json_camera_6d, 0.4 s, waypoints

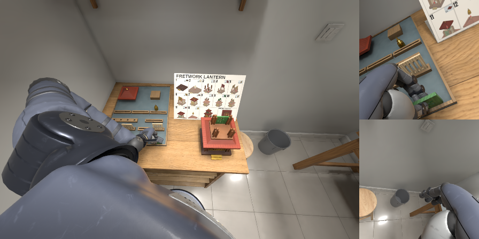R 513 4 282, 0 56 83, 57 -68 46, 96, tips 15 -12 123, 21 106 124, 4 106 125, -13 107 122, -28 104 102. L -138 119 764, 19 54 82, 5 83 -56, 2, tips 15 -37 124, 23 -53 125, 6 -54 125, -10 -40 64, -21 -39 57. Base. Head 35 56. Camera 767, 0 -56 -83
{"right": {"position": [0.513, 0.004, 0.282], "rotation": [-0.818, -0.477, 0.321, 0.575, -0.678, 0.457], "gripper": 0.096, "thumb": [0.015, -0.012, 0.123], "index": [0.021, 0.106, 0.124], "middle": [0.004, 0.106, 0.125], "ring": [-0.013, 0.107, 0.122], "little": [-0.028, 0.104, 0.102]}, "left": {"position": [-0.138, 0.119, 0.764], "rotation": [0.980, -0.146, -0.137, 0.046, 0.830, -0.555], "gripper": 0.002, "thumb": [0.015, -0.037, 0.124], "index": [0.023, -0.053, 0.125], "middle": [0.006, -0.054, 0.125], "ring": [-0.010, -0.040, 0.064], "little": [-0.021, -0.039, 0.057]}, "base": [0.000, 0.000, 0.000], "head": [0.613, 0.978]}

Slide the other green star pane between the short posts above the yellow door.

{"right": {"position": [0.513, 0.004, 0.282], "rotation": [-0.818, -0.477, 0.321, 0.575, -0.679, 0.457], "gripper": 0.096, "thumb": [0.015, -0.012, 0.123], "index": [0.021, 0.106, 0.124], "middle": [0.004, 0.106, 0.125], "ring": [-0.013, 0.107, 0.122], "little": [-0.028, 0.104, 0.102]}, "left": {"position": [-0.138, 0.103, 0.741], "rotation": [0.980, -0.146, -0.137, 0.046, 0.830, -0.556], "gripper": 0.000, "thumb": [0.016, -0.050, 0.119], "index": [0.022, -0.046, 0.122], "middle": [0.005, -0.046, 0.121], "ring": [-0.010, -0.040, 0.059], "little": [-0.020, -0.039, 0.054]}, "base": [0.000, 0.000, 0.000], "head": [0.610, 0.977]}
